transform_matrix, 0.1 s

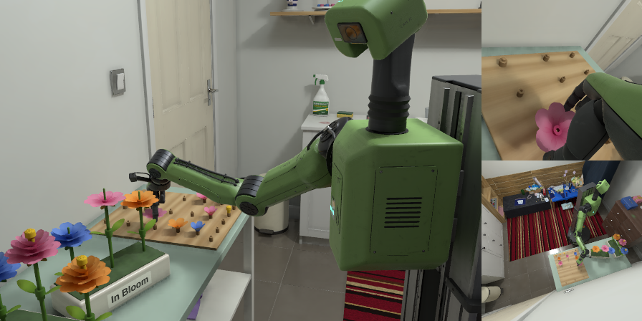R 595 -554 66, 5 2 -100, 28 -96 0, 42, tips 15 7 124, 15 85 125, 6 44 70, -10 40 62. Base. Camera 309 716 643, 1 -95 -30, -100 0 -1
matrix: 0.960 0.277 0.048 0.595 0.276 -0.961 0.017 -0.554 0.050 -0.003 -0.999 0.066; gripper: 0.042; thumb: 0.015 0.007 0.124; index: 0.015 0.085 0.125; middle: 0.006 0.044 0.070; ring: -0.010 0.040 0.062
base: 0.000 0.000 0.000

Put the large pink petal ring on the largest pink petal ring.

matrix: 0.962 0.268 0.047 0.596 0.268 -0.963 0.015 -0.557 0.050 -0.002 -0.999 0.103; gripper: 0.027; thumb: 0.015 0.011 0.124; index: 0.016 0.082 0.125; middle: 0.006 0.044 0.069; ring: -0.010 0.041 0.062
